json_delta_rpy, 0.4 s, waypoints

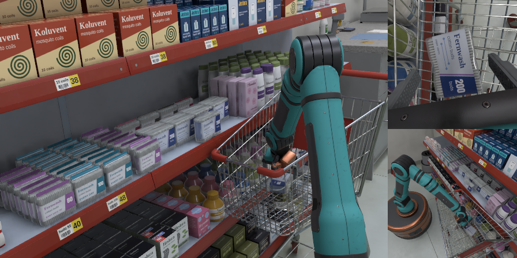R 847 -107 610, 45 -17 -88, -52 -85 -10, 108. Camera -689 404 1379, 94 -10 -33, -13 -99 -7

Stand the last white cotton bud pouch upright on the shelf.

{"arm": {"position": {"x": 8.6, "y": -2.6, "z": -34.9}, "rotation": {"roll": -0.3, "pitch": 0.0, "yaw": -0.2}}}
